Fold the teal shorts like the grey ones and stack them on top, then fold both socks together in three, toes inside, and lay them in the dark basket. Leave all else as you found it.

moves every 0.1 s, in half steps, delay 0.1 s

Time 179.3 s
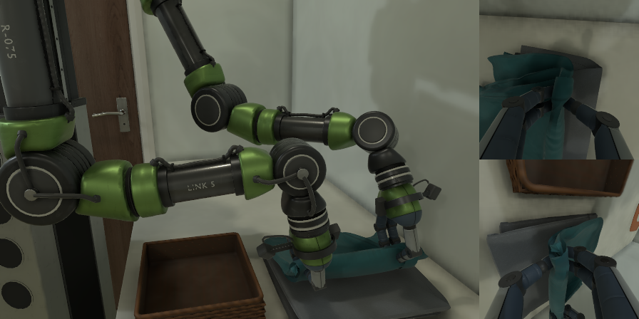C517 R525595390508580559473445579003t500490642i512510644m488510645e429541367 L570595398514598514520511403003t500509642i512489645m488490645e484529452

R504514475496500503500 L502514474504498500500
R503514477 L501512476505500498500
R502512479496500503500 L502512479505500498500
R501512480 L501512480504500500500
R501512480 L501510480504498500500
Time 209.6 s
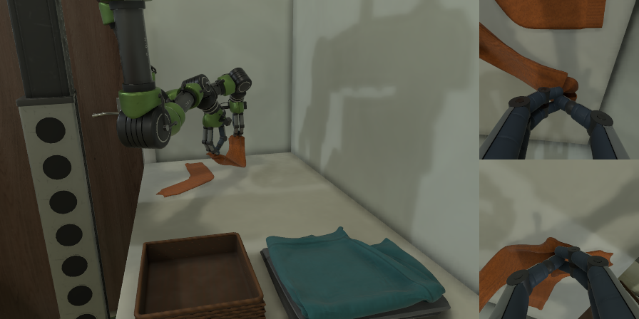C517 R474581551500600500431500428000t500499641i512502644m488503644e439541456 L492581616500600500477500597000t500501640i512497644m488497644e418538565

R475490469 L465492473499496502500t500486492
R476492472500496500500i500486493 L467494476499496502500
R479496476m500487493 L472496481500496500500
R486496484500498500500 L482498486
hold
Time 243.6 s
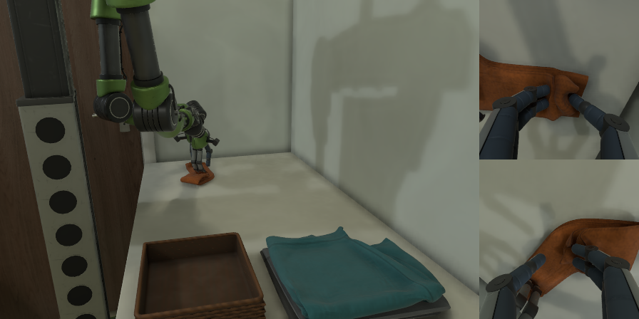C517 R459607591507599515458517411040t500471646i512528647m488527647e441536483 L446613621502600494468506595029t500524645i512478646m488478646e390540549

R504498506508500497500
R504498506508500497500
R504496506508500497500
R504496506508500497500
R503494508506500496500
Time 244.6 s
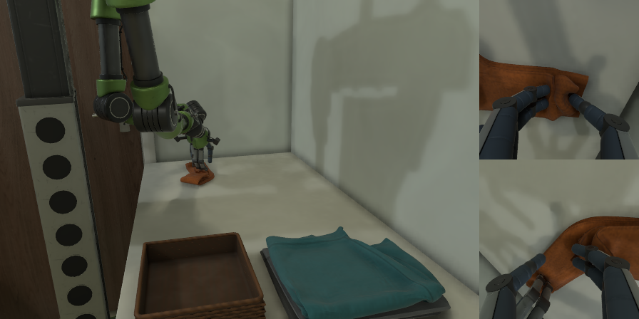C517 R461606595511596525459527413040t500471646i512528647m488527647e441536482 L446613621502600494468506595029t500524645i512478646m488477646e390540549

R502488501
R501488503
R501484503
R500482500
R500480500
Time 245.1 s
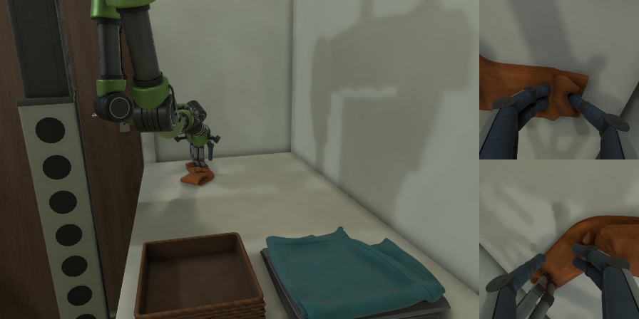C517 R461604596511596527459529413040t500471646i512528647m488527647e441536482 L446613621502600494468506595030t500524645i512477646m488477646e390540549

R498482499
R499486497
R499492497
hold
hold
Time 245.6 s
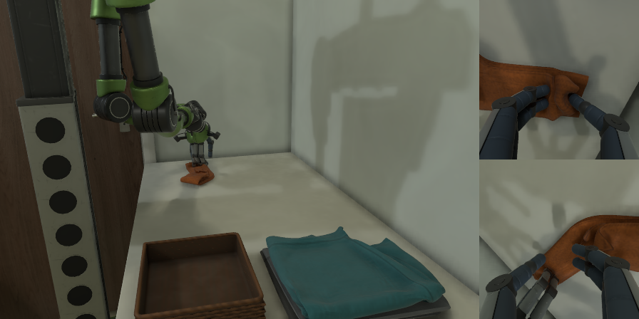C517 R461600596511596527459529413040t500471646i512528647m488527647e441537481 L446613621502600494468506595030t500524645i512477646m488477646e390540549

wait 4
R501496498
hold
hold
hold
R498488486497502501500t500498500i500502500m500502500
R498478474496506503500t500497500i500504500m500504500
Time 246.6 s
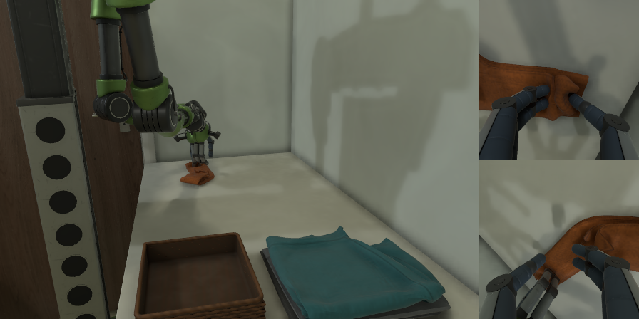C517 R462600596511596527459529413040t500471646i512528647m488527647e441537481 L446613621502600494468506595030t500524645i512477646m488477646e390540549

R500470462493508505500t500496500
R500468457493510505500m500503500
R504468453492512507500t500496500i500504500m500504500
R505470446492514507500
R510474442494520508500t500495500i500506500m500506500
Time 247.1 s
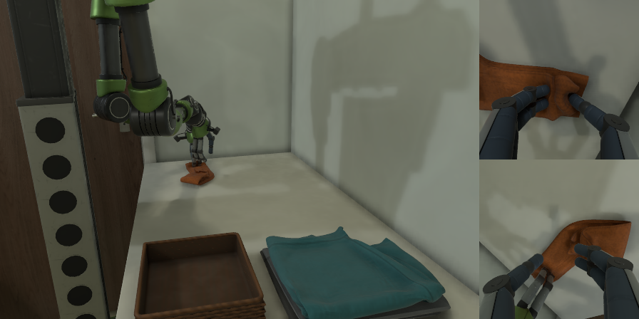C517 R462594589509597522453524415048t500467646i512532647m488532647e440538476 L446613621502600494468506595030t500524645i512477646m488477646e390540549

R511478434495524506500t500497500i500503500m500503500
R514482424497530505500t500494500i500507500m500507500
R516482416497534505500t500497500i500503500m500503500
R520484409498536508500t500492500i500508500m500508500
R523484404498538508500t500497500i500503500m500503500
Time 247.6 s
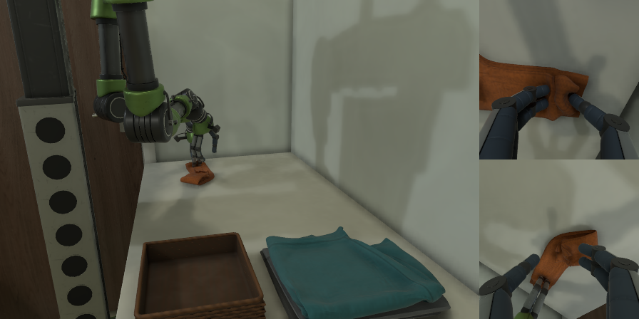C517 R465590574508598517437518425061t500460646i512538647m488538647e440540465 L446613621502600494468506595030t500524645i512477646m488477646e390540549

R525488398495540509500t500491500i500509500m500509500
R525490394495542509500t500496500i500504500m500504500
R526494392494542508500t500491500i500509500m500509500
R527498390495542506500t500496500i500504500m500504500
R526500392493542505500t500492500i500509500m500509500
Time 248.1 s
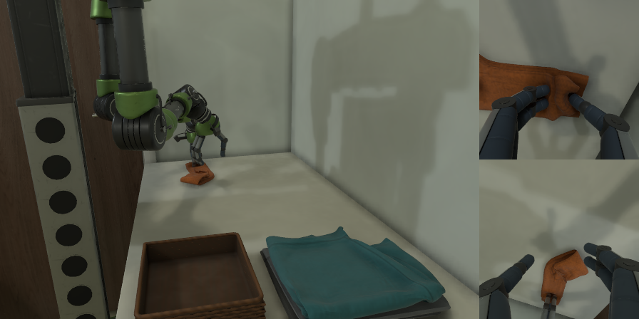C517 R470587552505599513416511447077t500452646i512546647m488546647e438541450 L446613621502600494468506595030t500524645i512477646m488477646e390540549

R525500394493540505500t500496499i500505499m500505499
R525498398493538505500t500493499i500508499m500508499
R524498405491536504500
R522500413491532504500t500494500i500506500m500506500
R521500419493530505500t500497500i500503500m500503500
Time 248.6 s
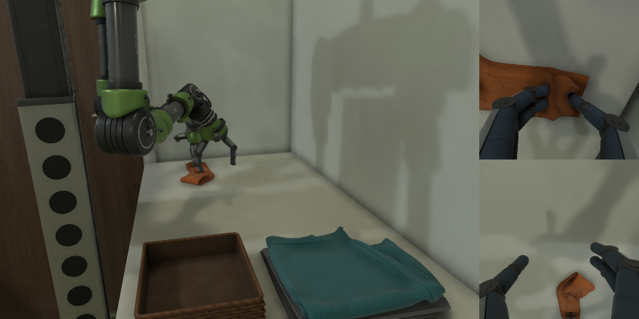C517 R476587529504600507403505475096t500443645i512556646m488556646e434539438 L446613621502600494468506595030t500524645i512477646m488477646e390540549

R518500426494526504500t500495500i500504500m500504500
R516500434495524502500i500503500m500503500
R514500442495520502500t500496500i500504500m500504500
R514500446496520503500t500497500i500503500m500503500
R513498453496518503500i500503500m500503500
